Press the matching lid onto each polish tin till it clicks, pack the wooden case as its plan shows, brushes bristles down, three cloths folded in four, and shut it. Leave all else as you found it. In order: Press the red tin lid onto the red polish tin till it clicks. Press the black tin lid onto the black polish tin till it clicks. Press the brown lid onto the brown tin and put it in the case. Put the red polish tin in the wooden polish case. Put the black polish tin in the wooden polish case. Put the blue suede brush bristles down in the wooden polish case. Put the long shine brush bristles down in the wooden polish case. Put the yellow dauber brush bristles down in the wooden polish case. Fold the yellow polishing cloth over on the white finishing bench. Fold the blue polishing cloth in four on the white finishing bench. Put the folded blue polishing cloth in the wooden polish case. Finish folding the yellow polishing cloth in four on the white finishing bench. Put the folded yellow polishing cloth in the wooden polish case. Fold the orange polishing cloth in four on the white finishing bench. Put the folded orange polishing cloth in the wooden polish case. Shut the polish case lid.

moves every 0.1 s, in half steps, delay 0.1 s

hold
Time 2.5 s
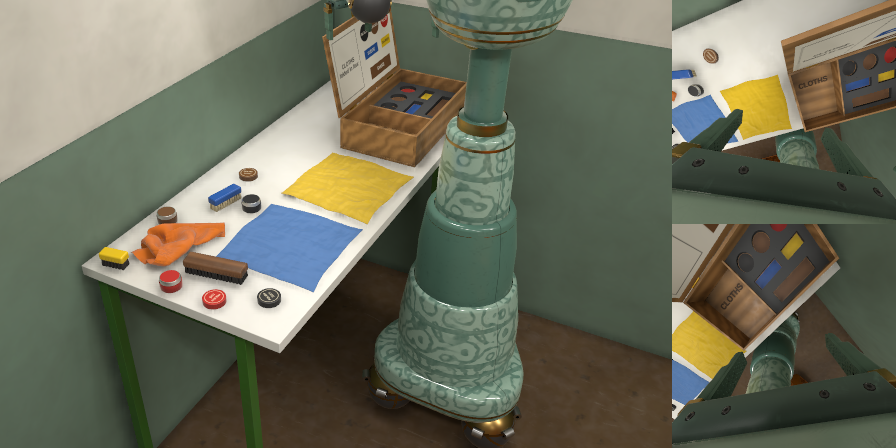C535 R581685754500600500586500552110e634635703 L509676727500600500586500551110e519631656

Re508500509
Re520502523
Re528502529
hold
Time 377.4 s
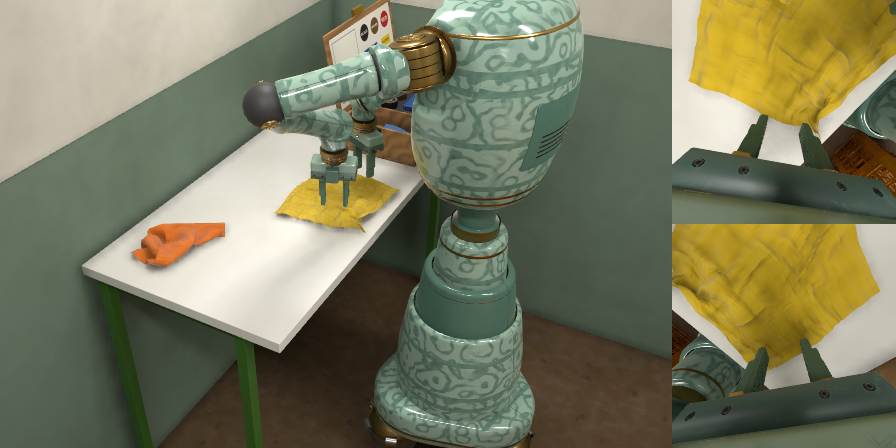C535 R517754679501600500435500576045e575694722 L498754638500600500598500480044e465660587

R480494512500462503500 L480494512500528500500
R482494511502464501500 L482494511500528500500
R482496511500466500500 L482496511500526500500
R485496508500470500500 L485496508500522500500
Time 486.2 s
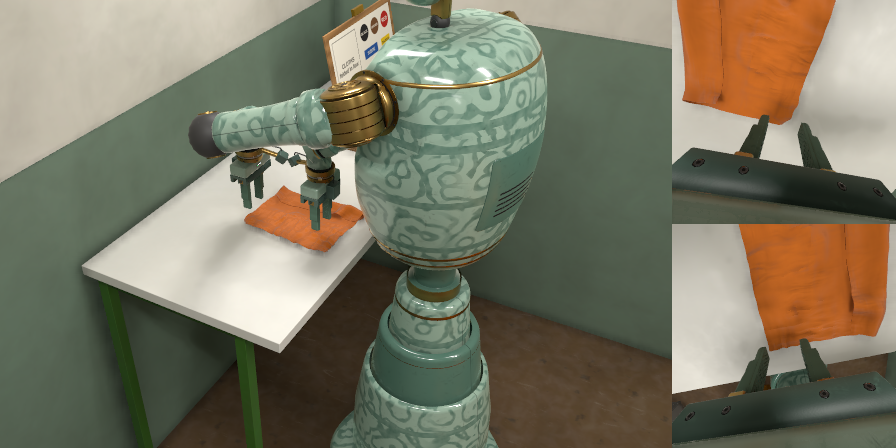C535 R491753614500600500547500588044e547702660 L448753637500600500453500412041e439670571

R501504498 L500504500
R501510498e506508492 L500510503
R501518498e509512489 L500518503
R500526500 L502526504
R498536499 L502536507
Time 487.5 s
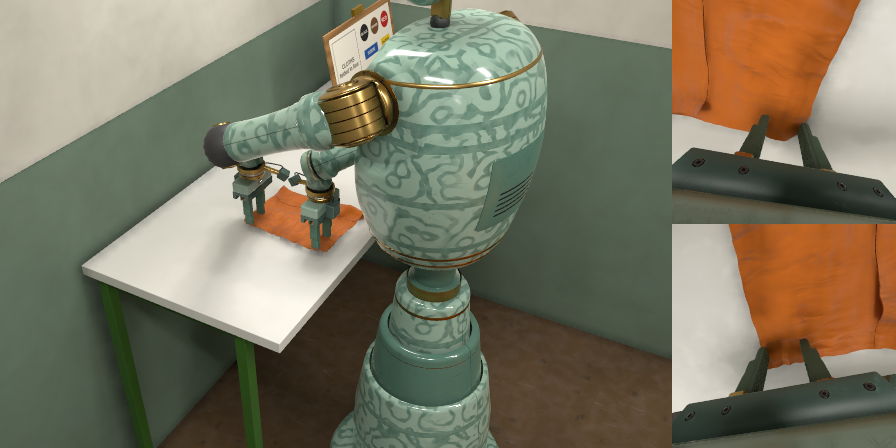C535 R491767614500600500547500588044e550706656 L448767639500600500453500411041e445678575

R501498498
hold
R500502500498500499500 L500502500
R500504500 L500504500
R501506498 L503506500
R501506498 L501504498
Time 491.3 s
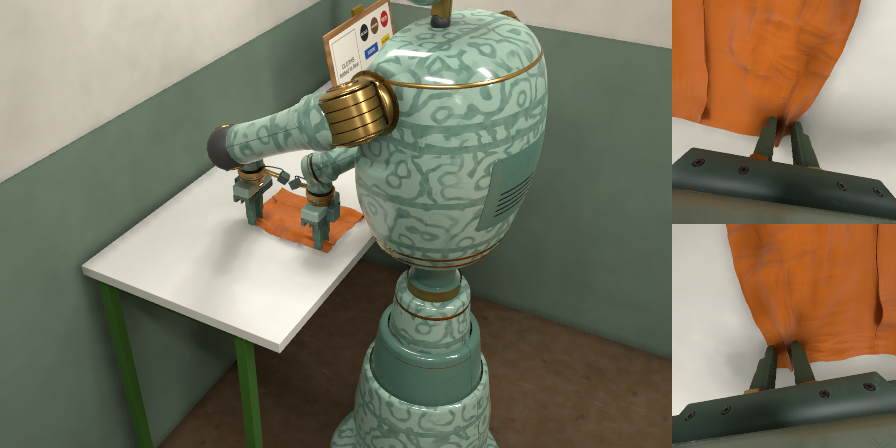C535 R491769614500600500547500588021e550707655 L448769640500600500453500411021e447680576

R502506501498502499496 L501506498500500500496
hold
R502506501500500500500
hold
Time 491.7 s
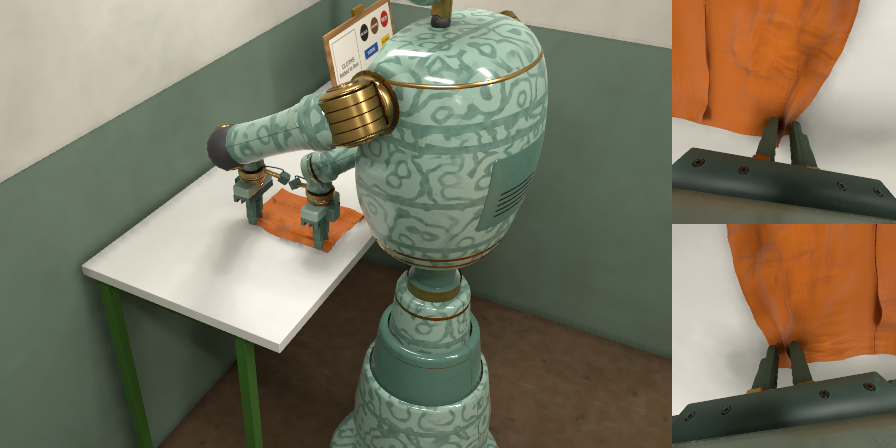C535 R491769614500600499547501588017e550707655 L448769639500600500454500411017e447680576

R502504501501500498496 L500504500500500500495
hold
R502506501
L501506498
R502506501500500500493 L501506498500500500494
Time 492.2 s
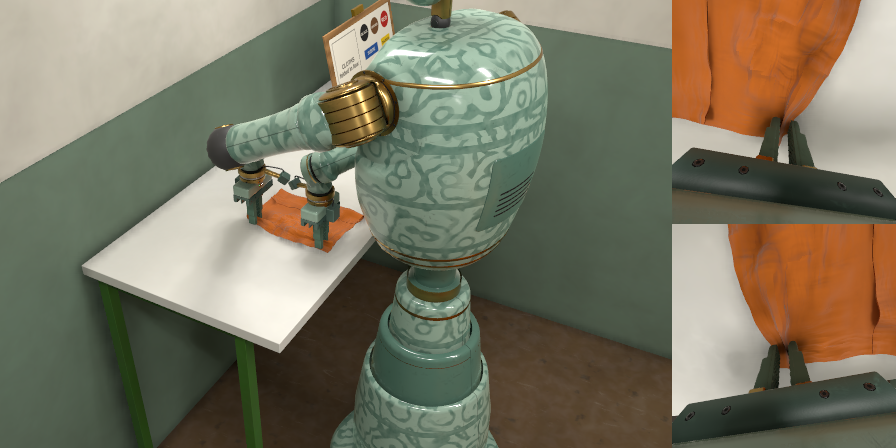C535 R491769614500600500547500588014e550707655 L448769639499600500454500411013e447680576

R502506501500500500493 L501504498500500500494
hold
R500504500 L498506499
hold
hold
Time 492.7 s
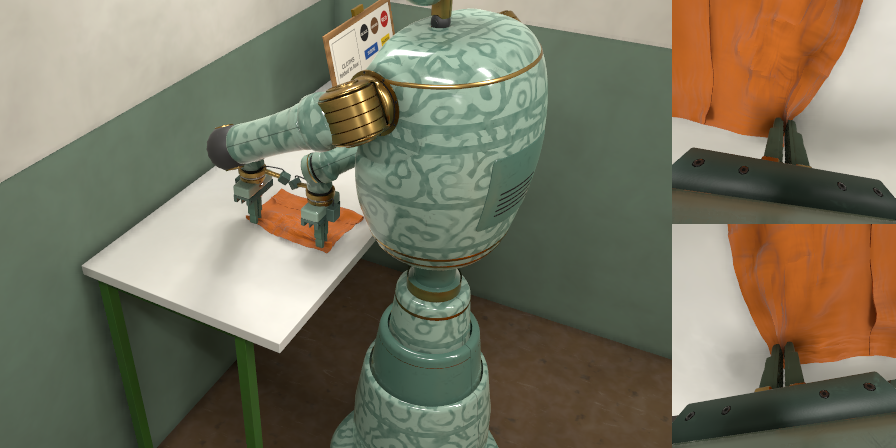C535 R491769614500600500547500588005e550707655 L449769640499600500453500411005e447680576

R500506500
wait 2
L500504497
R502504501
hold
L500506500
hold
R500506500
hold
L500504497
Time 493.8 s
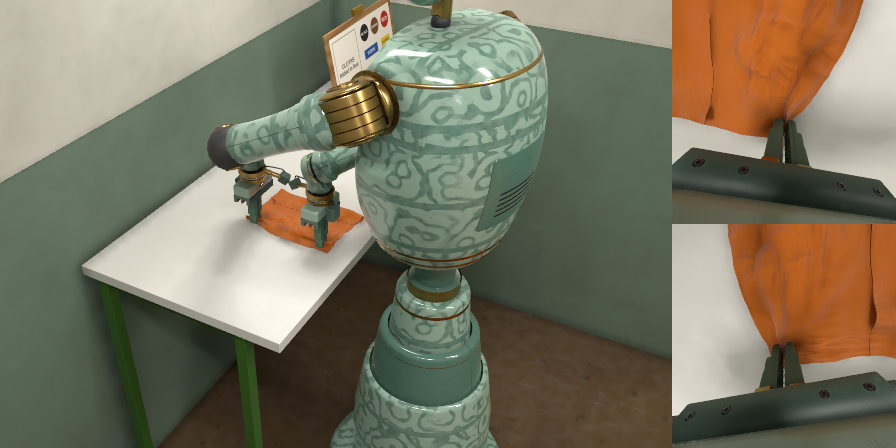C535 R491769614500600500547500588005e550707655 L448769640499600500454500411005e447680576

hold
L498506499
hold
R502504501
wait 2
R502506501
hold
L500504497
hold
L500506500
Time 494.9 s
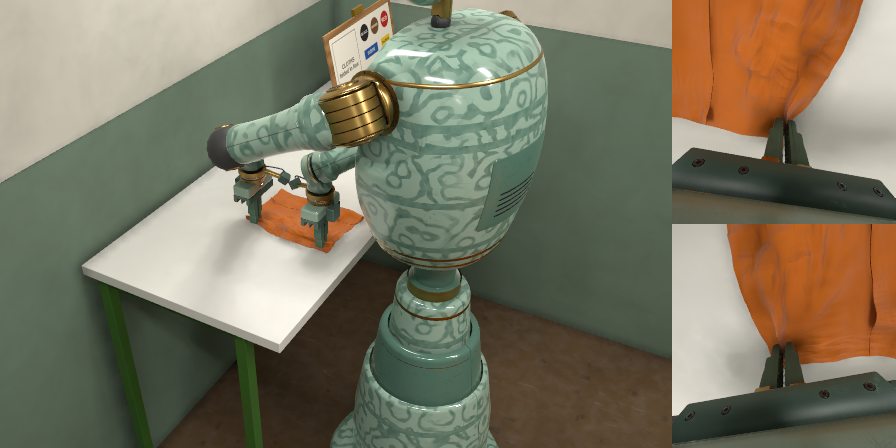C535 R491769614500600500547500588005e550707655 L448769640499600500453500411005e446680576

hold
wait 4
R502504501 L500504497
hold
hold
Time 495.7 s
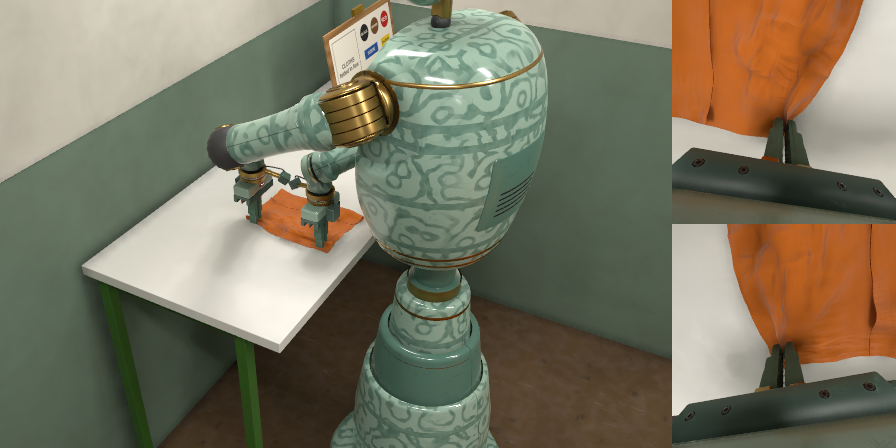C535 R491769614500600500547500588005e550707655 L448769640499600500453500411005e446680576

R502506501 L500506500
hold
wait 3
L500504497
hold
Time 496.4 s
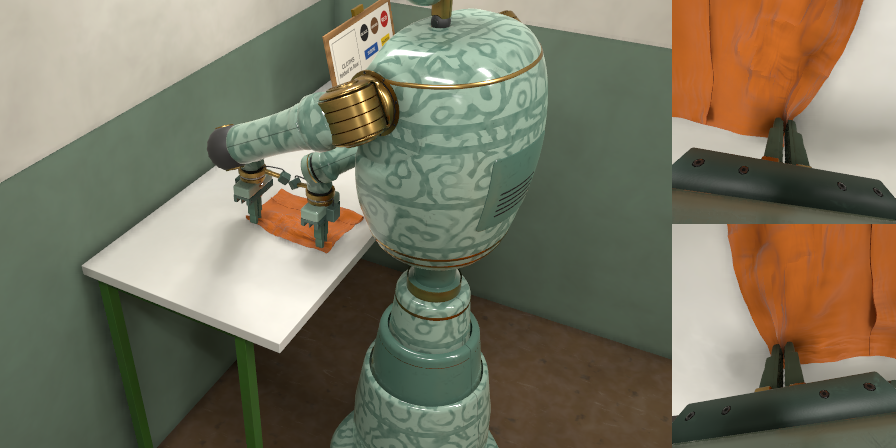C535 R491769614500600500547500588005e550707655 L448769640499600500454500411005e447680576

hold
R502504501 L500506500
hold
hold
R500506500
L500504497
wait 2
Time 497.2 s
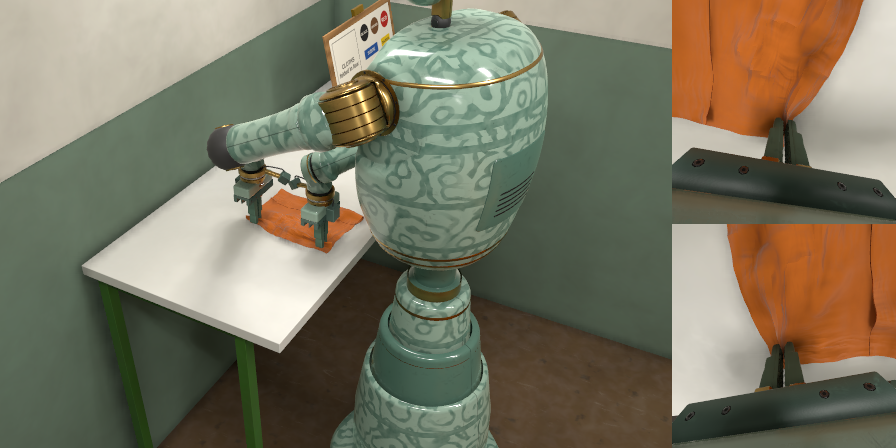C535 R491769614500600500547500588005e550707655 L448769640499600500454500411005e447680576

R502504501 L500506500
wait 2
R503498503 L500500500
R503490505 L502490501
R503472508500500500495 L503474503498502499495
R507456511 L505456507
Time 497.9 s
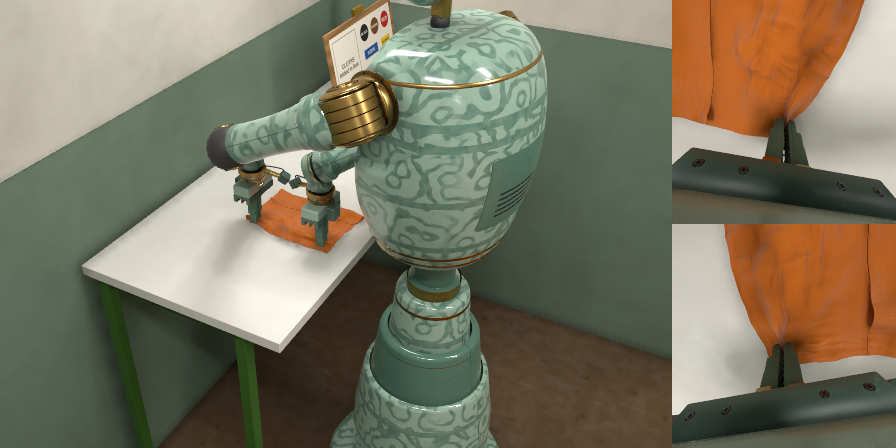C535 R491767614500600500547500588003e550706656 L449768640499600500453500411004e446679576

R510444516 L508442509
R508438518 L508436509
R508436518 L507434511501500498500
R510436516 L507434511
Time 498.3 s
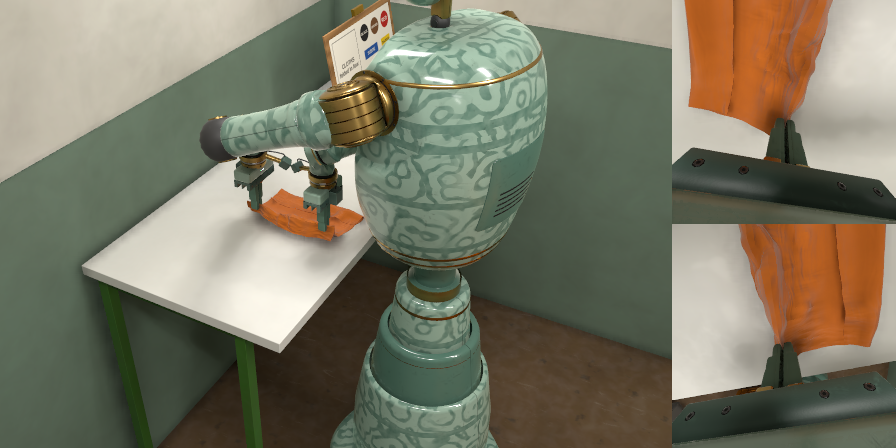C535 R493754618500600500547500588002e551703663 L450754642500600500453500412002e442672575

R510436516 L508434509
R507434516497500500500 L509434511
R507434514496500502500 L508434512
R507434514496500502500 L508434512
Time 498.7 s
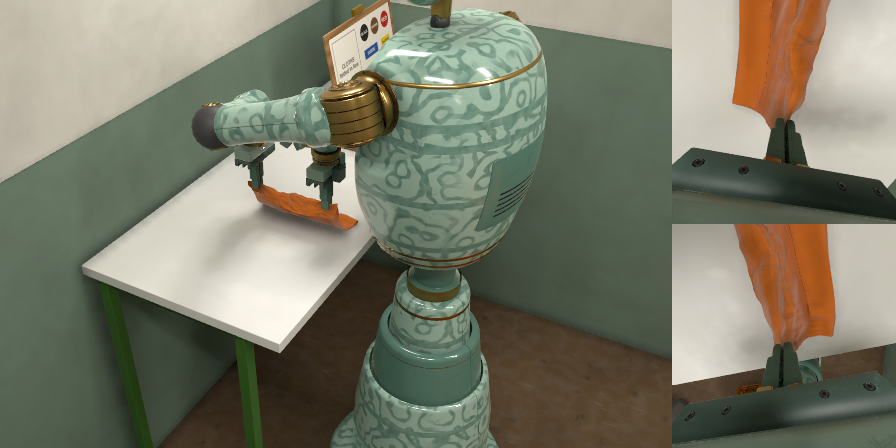C535 R494742621499600499547502588002e549697670 L451742644500600500453500412002e440665576

R508432512495500503500 L508432512e494456510
R507434511493500502500 L508434512e495454512
R507434511493500502500 L507434511
R507434511493500502500e494462529 L507434511
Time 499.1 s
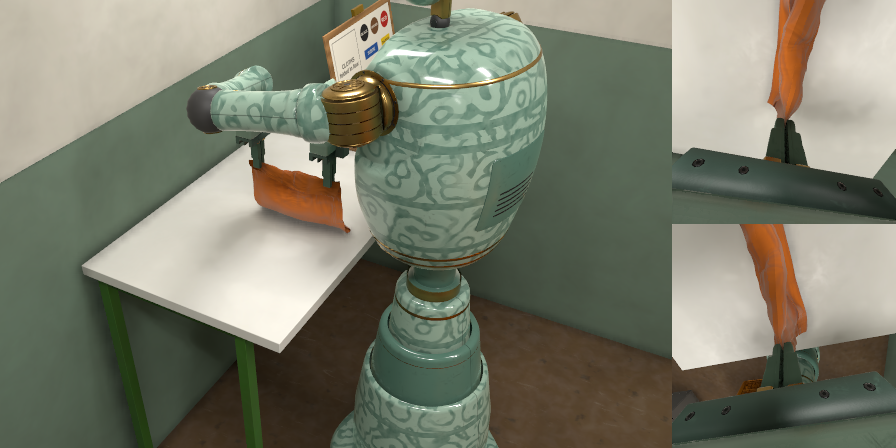C535 R496726624497600494547507588002e547689678 L453727647500600500453500412002e439656577

R507434511495500503500e497462529 L507432511
R507436511495500503500e495460527 L508434512
R507440511495500503500e495460527 L507440511
R505448510494500500500e497466521 L506450508
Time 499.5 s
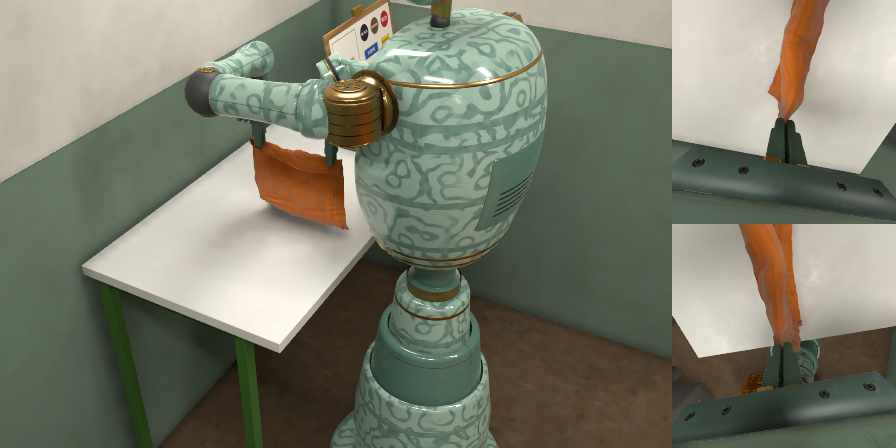C535 R497714626494599490547511588002e546681684 L454714649500600500453500412002e439648579

R503464505497500500500 L505462507
R503478503497500500500 L503476503
R502490501 L502490501
hold
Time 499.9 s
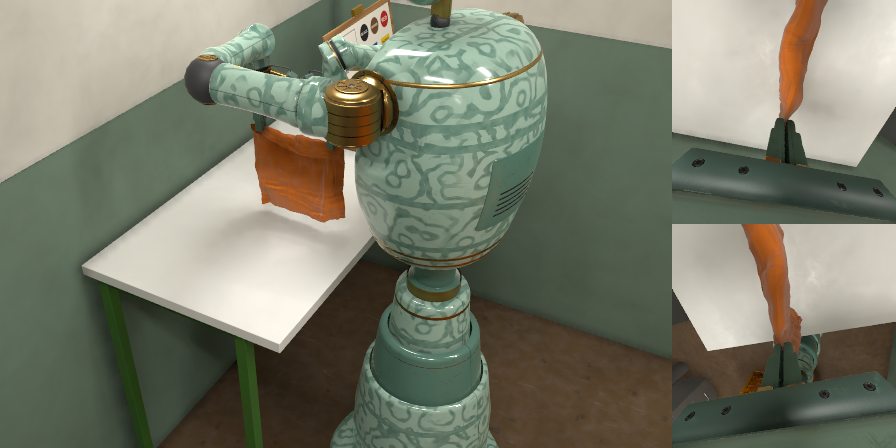C535 R498708627494599488547514587002e546677686 L455708650500600500453500412002e439644580

hold
hold
hold
hold
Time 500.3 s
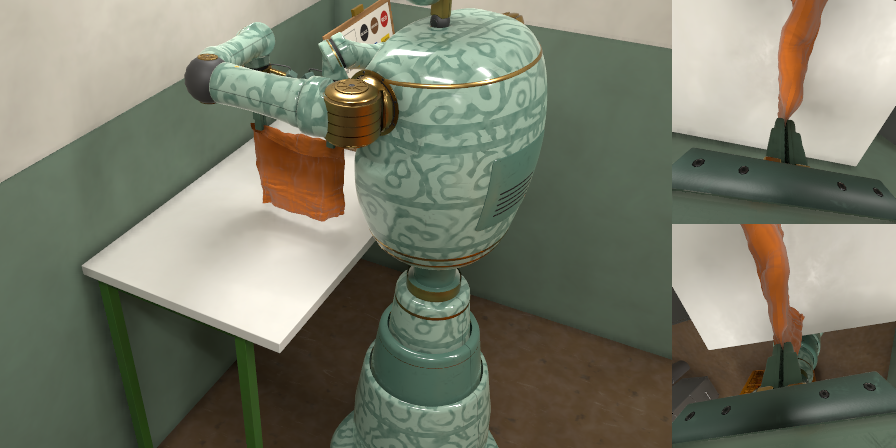C535 R498708627494599488547514587002e546677686 L455708650500600500453500412002e439644580

hold
hold
R501498498
hold
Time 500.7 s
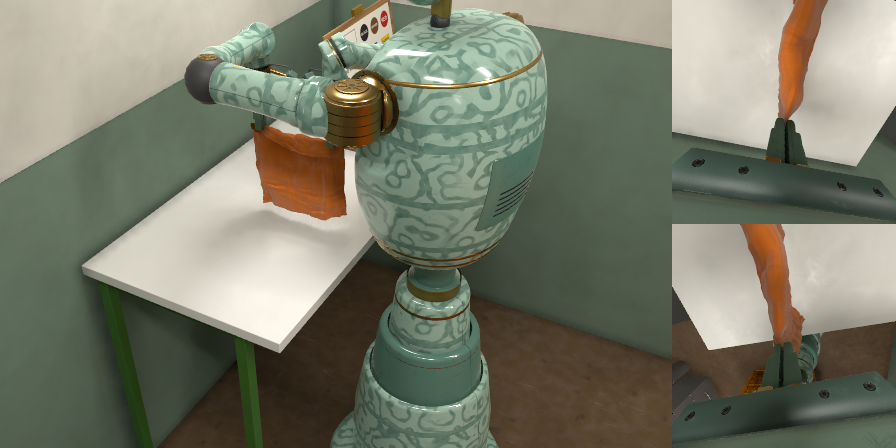C535 R498708627494599488547514587002e546677686 L455708650500600500453500412002e439644580

hold
hold
hold
hold
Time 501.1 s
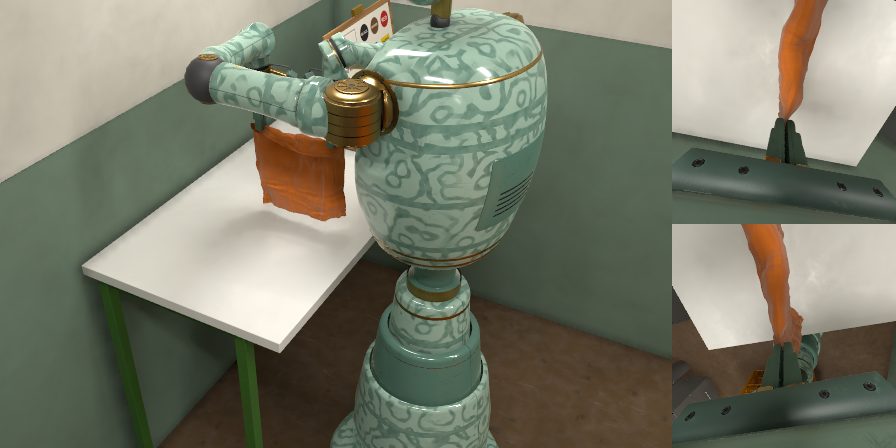C535 R498707627494599488547514587002e546677686 L455708650500600500453500412002e439644580

hold
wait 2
B501498500
B503491500
B506479500
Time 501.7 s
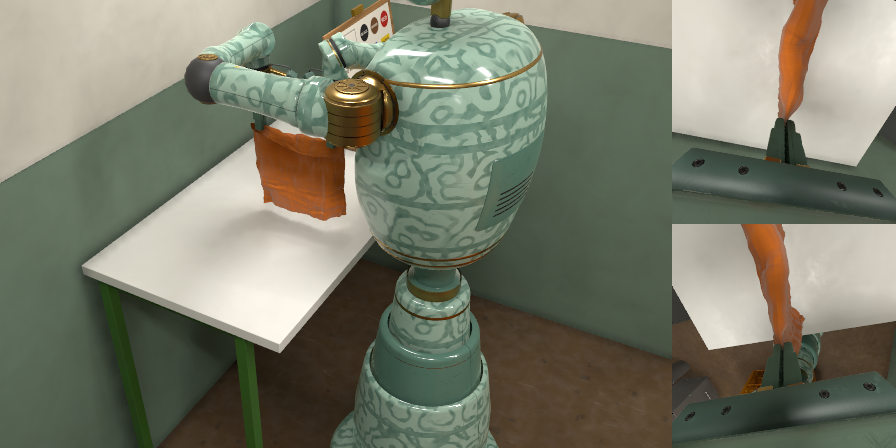C535 R498707628494599488547513587002e547677687 L455708651500600500453500412002e440644581

B509466500
R505500507499500502500 B512454500
B514446500
B516440500
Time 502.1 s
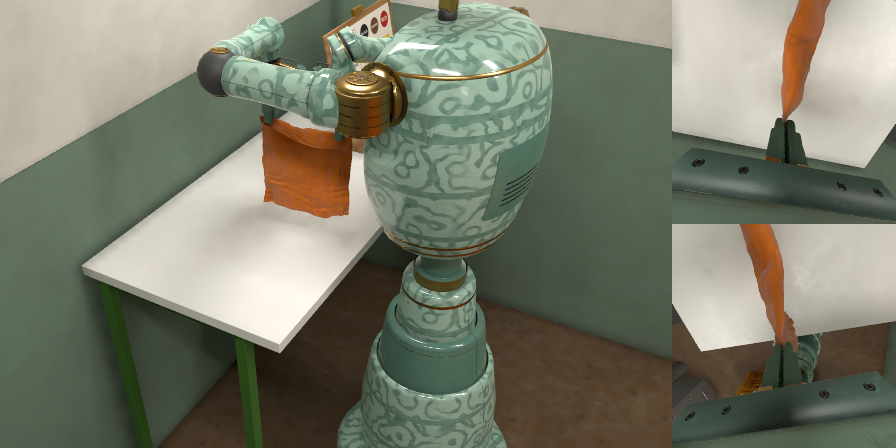C535 R507707644494599488547514587002e555677703 L464708667500600500453500412002e448644597

B517437500
B518436500
B517439500
B515445499
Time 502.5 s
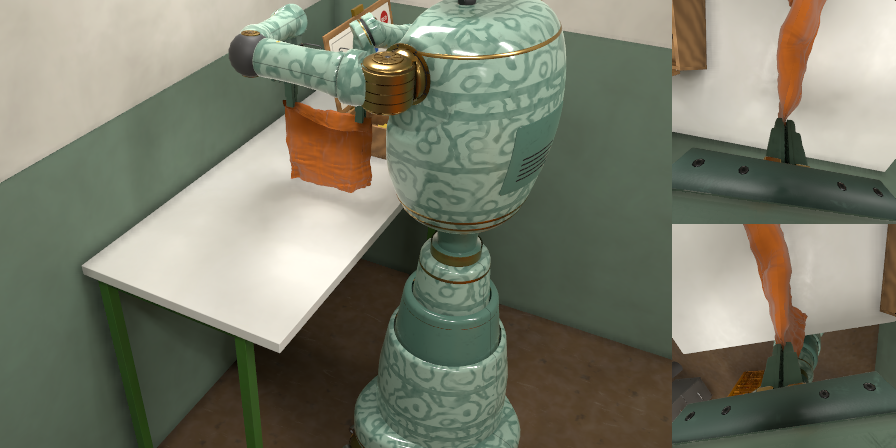C535 R518708666494599488547514587002e568677727 L475708689500600500453500412002e461644621

B512453500
B510463500
B507475500
B503488500
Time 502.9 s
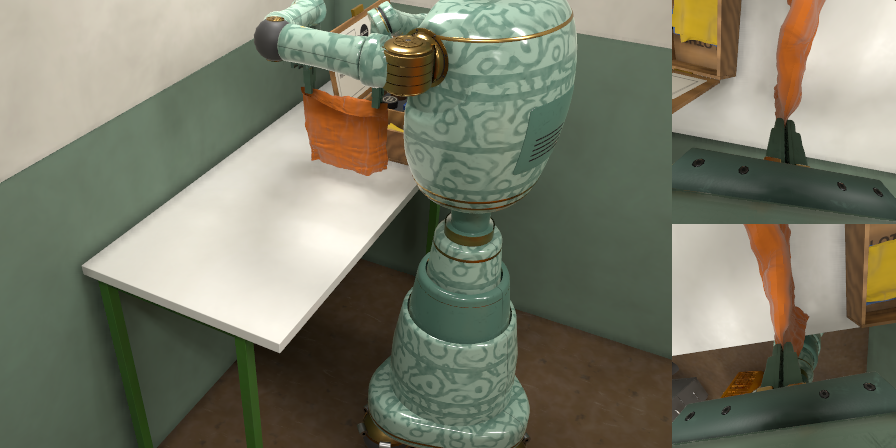C535 R528708684493599487547514587002e576677742 L485708707500600499453500412002e469644636

hold
hold
hold
hold
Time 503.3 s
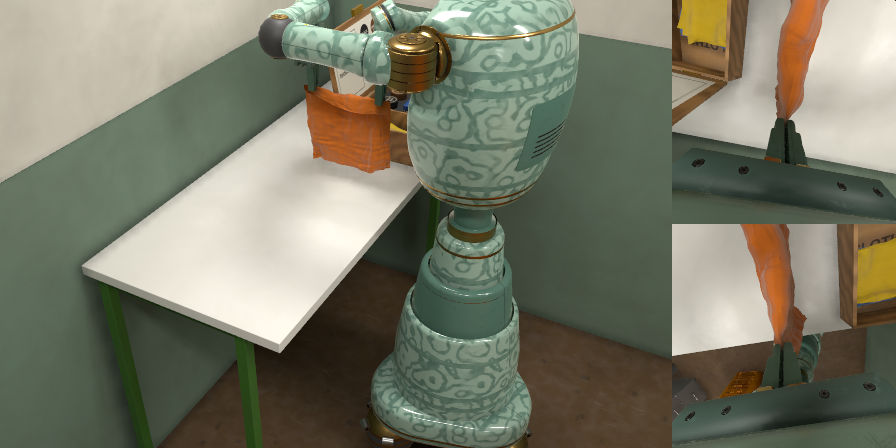C535 R528707683494599488547514587002e576677742 L485708706500600500453500412002e469644636

hold
hold
hold
hold
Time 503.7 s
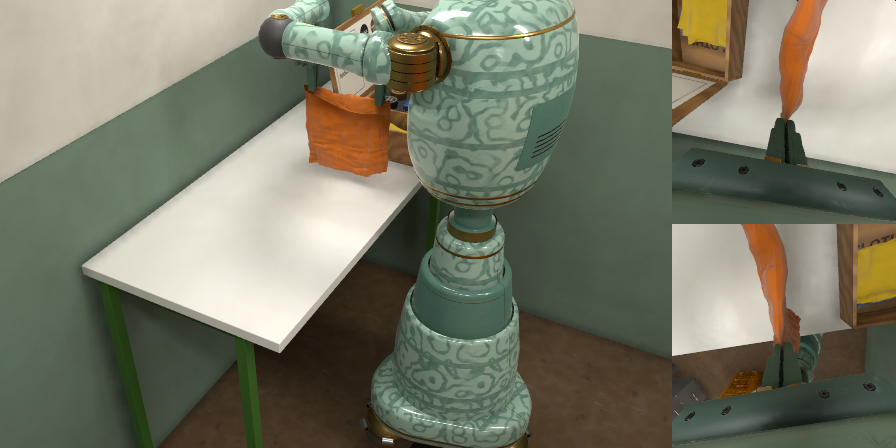C535 R528708684494599488547514587002e577677742 L485708707500600500453500412002e469644636

hold
hold
hold
hold
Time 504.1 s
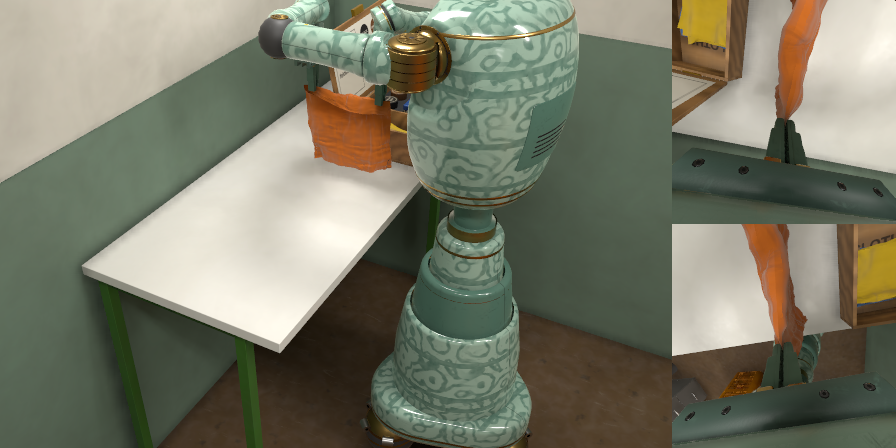C535 R528708684494599488547514587002e576677742 L485708707500600500453500412002e469644636

hold
hold
hold
hold
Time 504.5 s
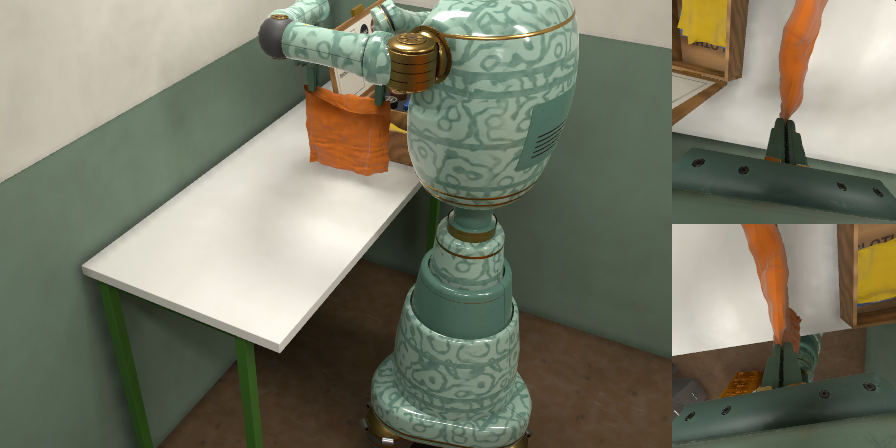C535 R528708684494599488547514587002e576677742 L485708707500600500453500412002e469644636

hold
hold
hold
hold
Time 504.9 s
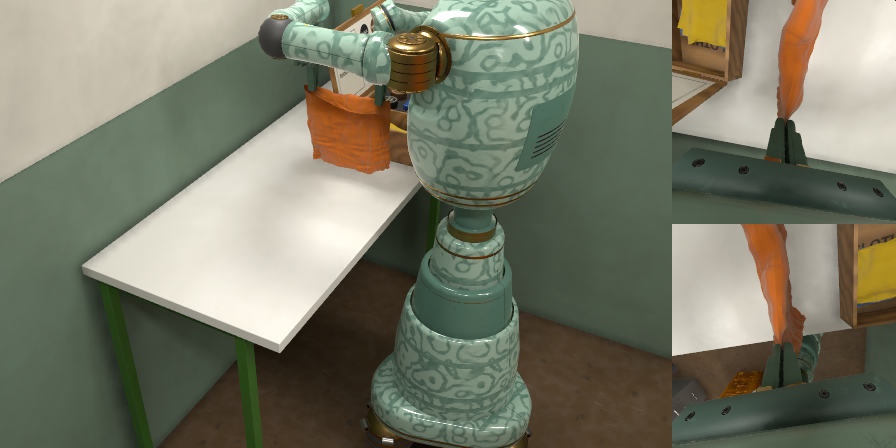C535 R528708684494599488547514587002e576677742 L485708707500600500453500412002e469644636

hold
hold
hold
hold
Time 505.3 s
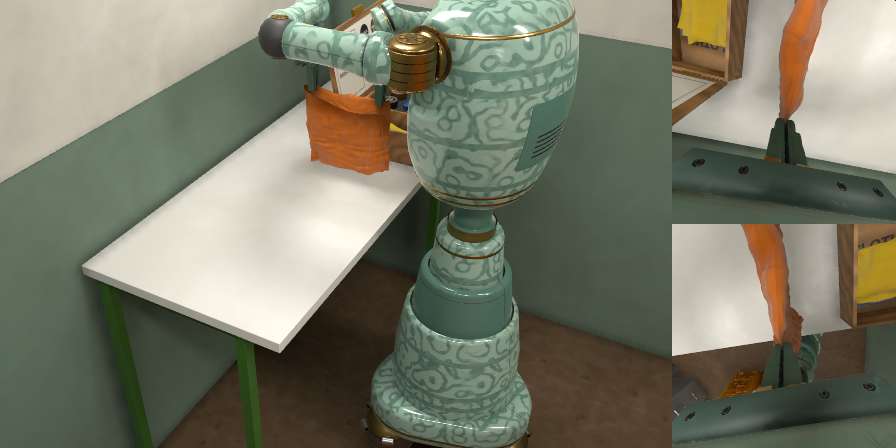C535 R528708684494599488547514587002e576677742 L485708707500600500453500412002e469644636

hold
hold
hold
hold
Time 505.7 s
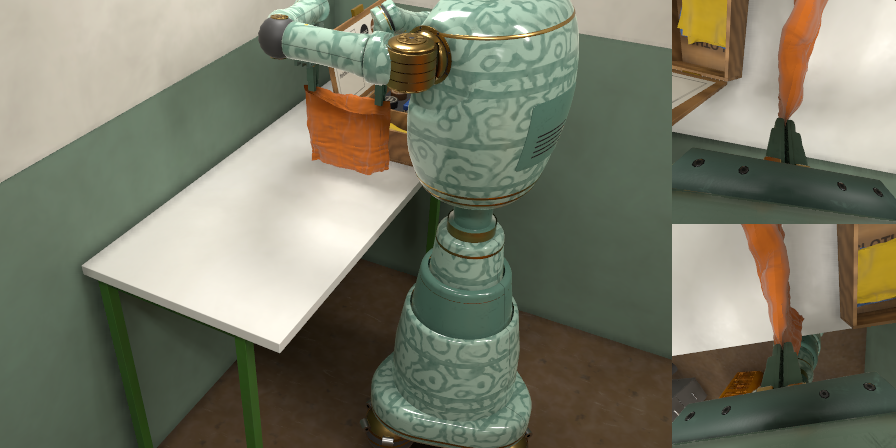C535 R528708684494599488547514587002e576677742 L485708707500600500453500412002e469644636

hold
hold
Re499488507
Re497466516
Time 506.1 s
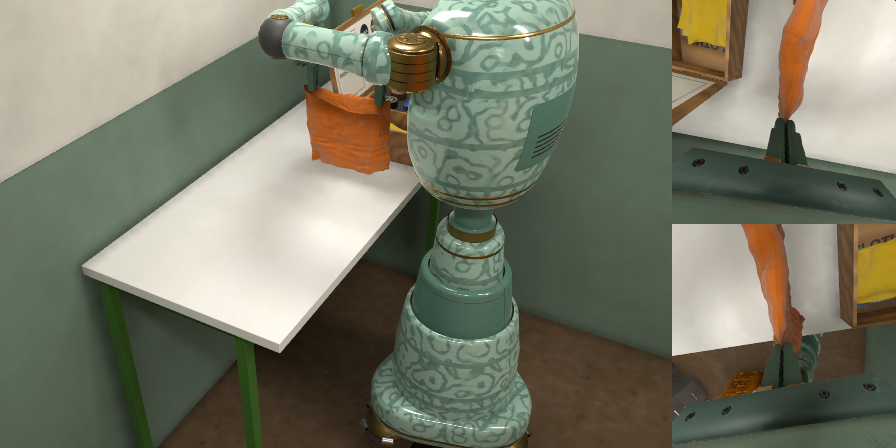C535 R528708684494599488547514587002e576676743 L485708707500600500453500412002e469644636

Re495444525
Re495434525
Re495432522
R500500497e497452513 L500502497
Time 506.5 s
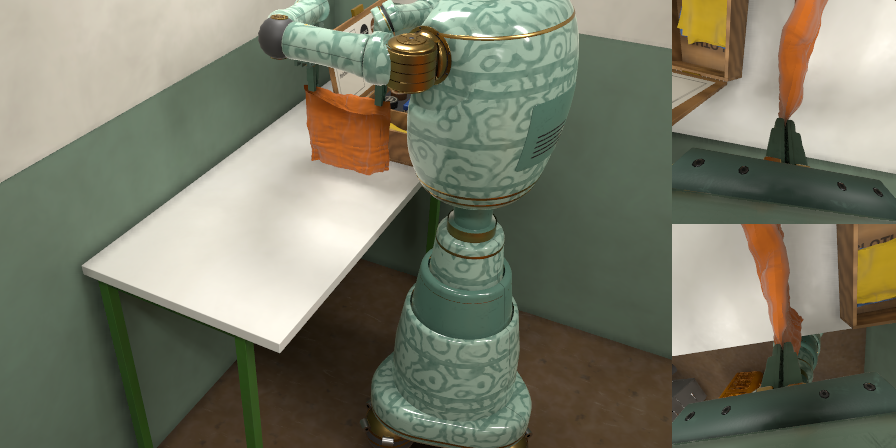C535 R528708684494599488547514587002e575664747 L485708707500600500453500412002e469644636

R500506494e497484503 L500508494
R496518489497500500500e498514493 L496518489
R494530482496500502500 L493530484
R490540475 L488538477
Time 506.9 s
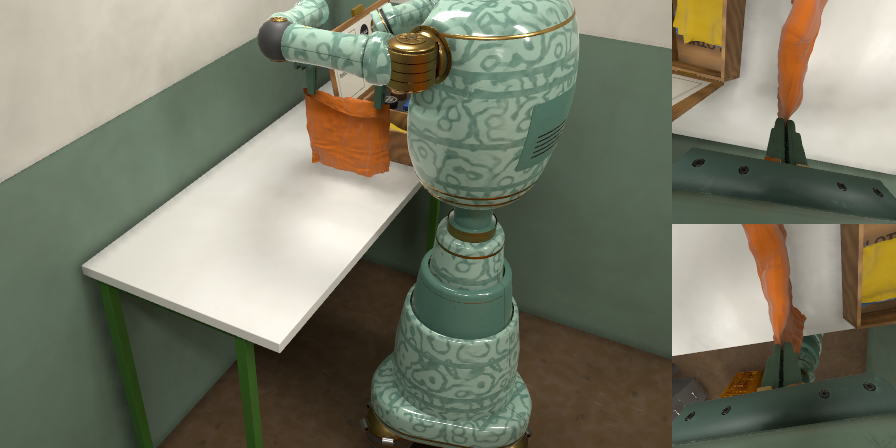C535 R527712681493599486547515587002e575664747 L484712704500600500453500412002e468646635

R486546470496500505500 L488546471
R485548466496500505500 L486548467
R486546464495500503500 L483546464499500502500
R484544463493500505500 L481544463497500503500
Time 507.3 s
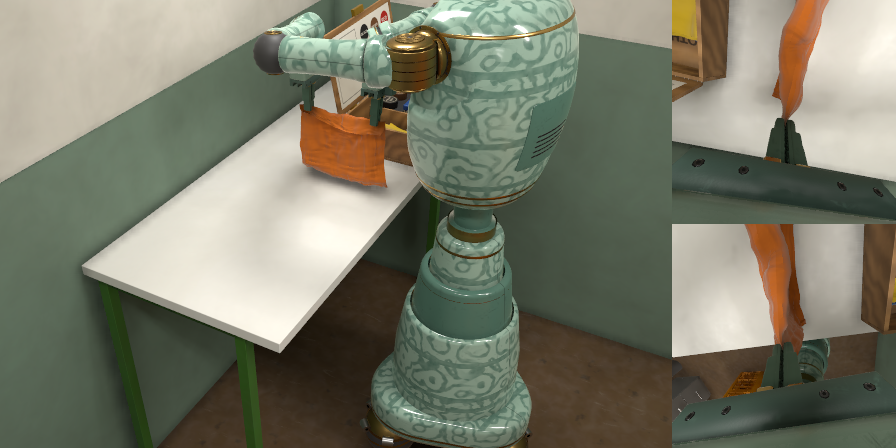C535 R524721675492598484546518587002e573673742 L481721698500600499453499412002e466652629

R483544462493500505500 L483544462496500502500
R481544463493500505500 L481544460496500502500
R481544460495500503500 L481544460496500502500
R481542460495502503500e497544463 L480544462497500503500
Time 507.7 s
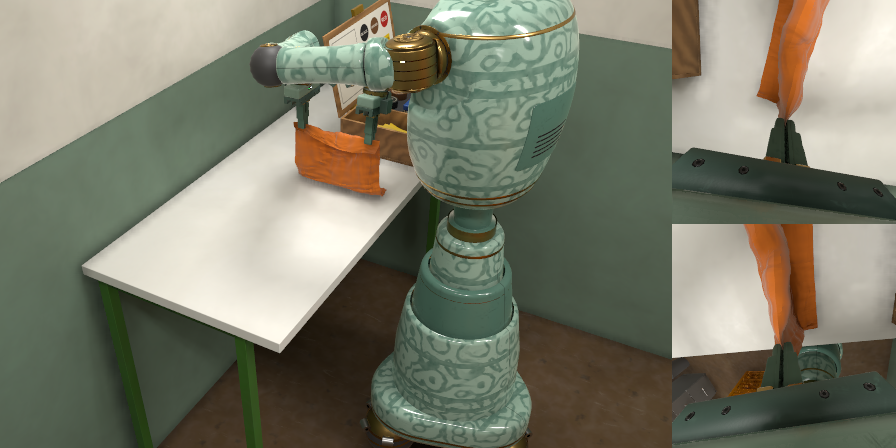C535 R520731667489597479545523586002e572681735 L477731690499600497453496412002e465657623

R481542460493502505500 L480544462496500505500
R480542462493500505500 L481544460
R481544463493500505500 L483542462496500502500
R481542460493500505500 L480542459496500502500
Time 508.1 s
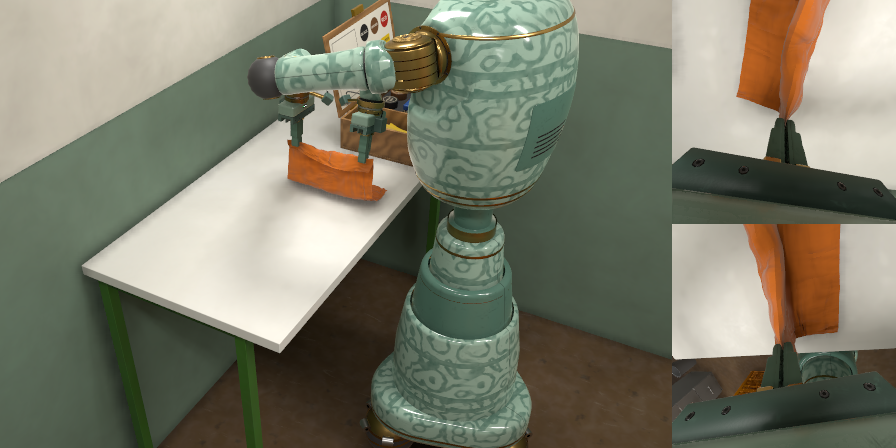C535 R516740659487596475545528585002e571690727 L473740682497600494453493412002e464662618

R480540459493500505500 L477540459495500503500
R478538458493500505500 L478540458495500503500
R480538456493500505500 L480538456493500505500
R478536455493500505500 L478536455490500505500
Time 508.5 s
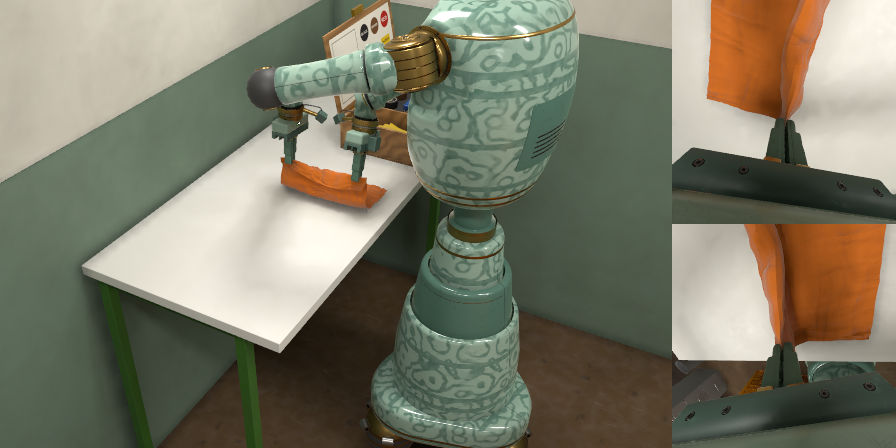C535 R511749651485594471544533583002e571695719 L468749673495599490453489412002e464665613

R478534455492500503500 L478534455489500507500
R478532455490502505500 L476534454489500507500
R476534454492502506500 L476534454490500505500
R476534454492500506500 L476532454490500505500
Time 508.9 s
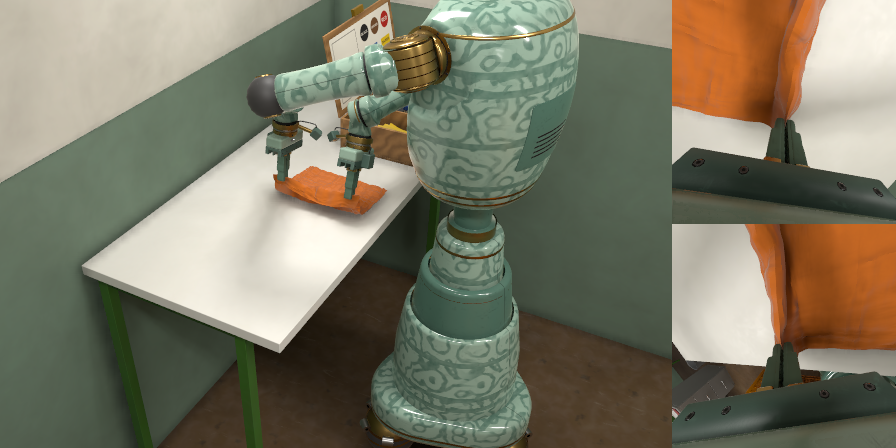C535 R507756641482592466544539581002e570699709 L463756664491598483454481413002e464668609

R476534454493500505500 L476534454490500505500
R480534459493500505500 L478534461492500506500e502508491
R485534469 L483536467495500503500
R491528479 L490528478
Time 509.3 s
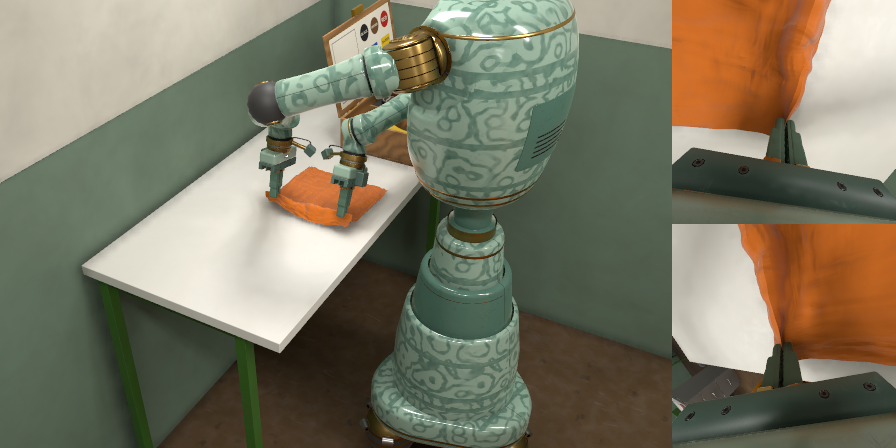C535 R502763633479590462542543580002e569701699 L459763656488597478454475415002e465671607

R495520488e493496484 L495520488
R497510495e491492495 L498510496
hold
L500500500
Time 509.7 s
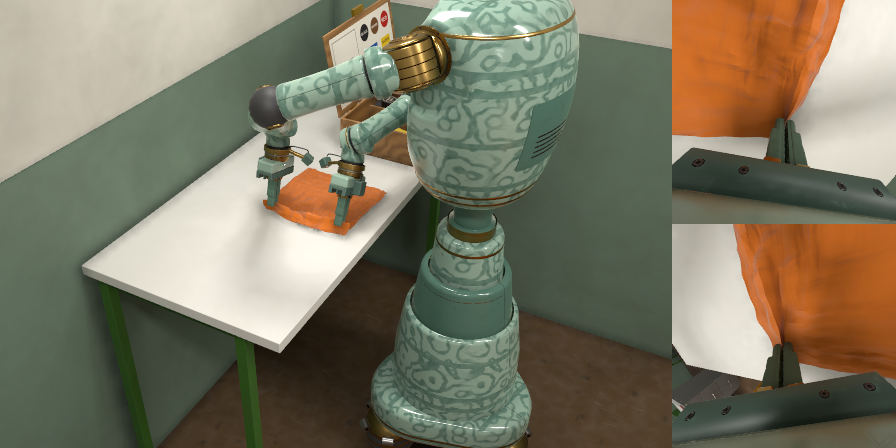C535 R501766631479590462542543580002e567700697 L458766654488597477454474415002e465672607

hold
R501500498498500499510 L501498498500500500510
hold
R500500500500500500512 L500498500500500500512
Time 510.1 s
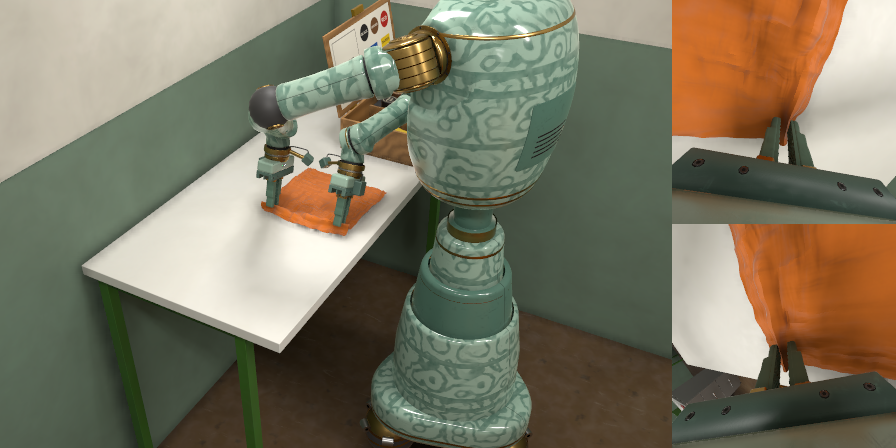C535 R501766631480590461542544579012e567700697 L458766654488597478454474415012e465672607

hold
hold
hold
R501494498 L501494498
R500486497500500500506 L501486498500500500506
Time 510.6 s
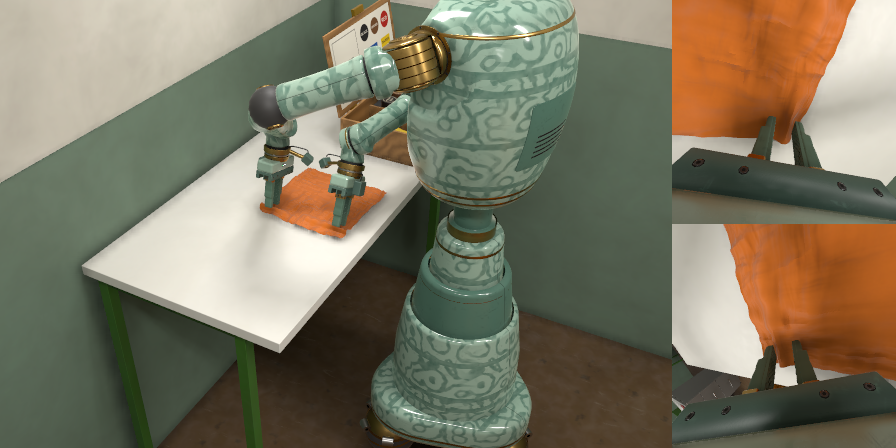C535 R501766631480590462542543580030e567700697 L458766654488597477454474415030e465672606

R500474500503500497500 L500474500504500498500
R502462504507500495506 L502464504510500495505
R507456511512500495500 L507458511511500493500
R512456520518500492503 L514456520514500493504
